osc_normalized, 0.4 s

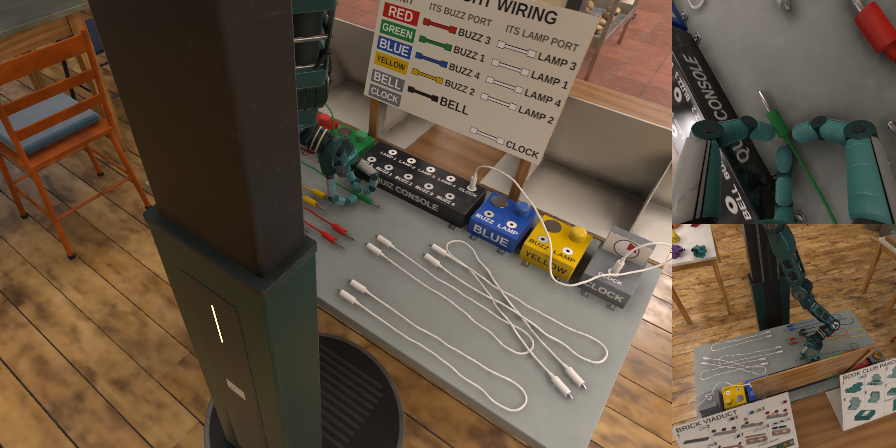R 318 69 7, 16 -49 -86, -26 82 -52, 23, tips 0 -20 137, 17 10 136, -17 10 136. Base. Camera -417 -411 781, 57 43 -70, 60 -80 1

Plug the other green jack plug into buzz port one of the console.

[0.004, -0.005, -0.007, 0.000, 0.000, 0.000, 0.82, 0.000, 0.030, 0.002, -0.026, -0.013, 0.000, 0.023, -0.015, 0.000, 0.000, 0.000, 0.000]
